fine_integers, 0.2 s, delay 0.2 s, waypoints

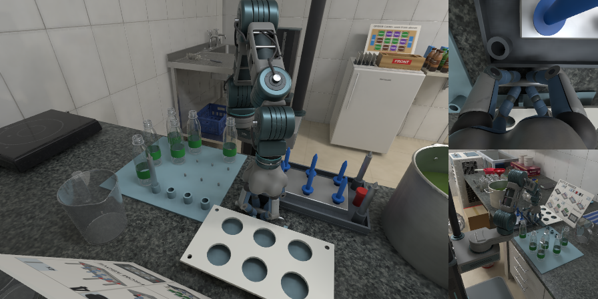R 551 160 17, 0 0 -100, 72 69 0, 22, tips 0 -21 156, 21 0 156, 0 20 156, -20 0 156. Base. Camera 978 228 484, -77 -32 -55, -39 92 1
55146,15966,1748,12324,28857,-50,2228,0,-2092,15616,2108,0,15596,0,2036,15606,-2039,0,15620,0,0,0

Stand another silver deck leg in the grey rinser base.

55217,15985,2978,12383,28937,84,733,0,-1366,15309,1007,0,15089,0,985,15104,-952,0,15098,-2,2,6
